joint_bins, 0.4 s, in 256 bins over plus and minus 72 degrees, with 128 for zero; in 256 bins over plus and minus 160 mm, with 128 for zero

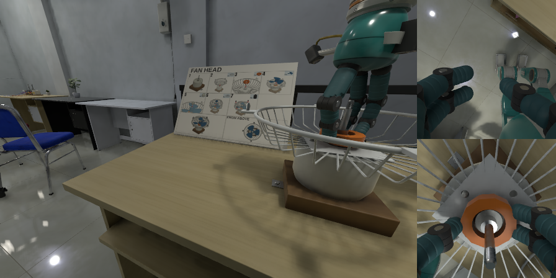R joints 99 89 -65 132 -81 86 -41, 388 -248 128, 0 0 -100, 32 -95 0, 46, tips 0 -32 145, 12 31 146, -12 31 146. L joints 122 94 -58 127 -56 104 -22, 351 254 294, 0 0 -100, 1 -100 0, 25, tips 0 22 145, 12 -21 146, -12 -21 146. Torso joints 386. Base. Camera 188 -11 195, 93 -11 -34, -12 -99 0

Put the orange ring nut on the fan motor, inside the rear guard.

129 128 126 127 128 127 214 63 128 128 128 128 128 128 128 128 128 128 128 128 128 128 128 128 52 128 128 128 128 128 128 128 128 128 129 128 128 128
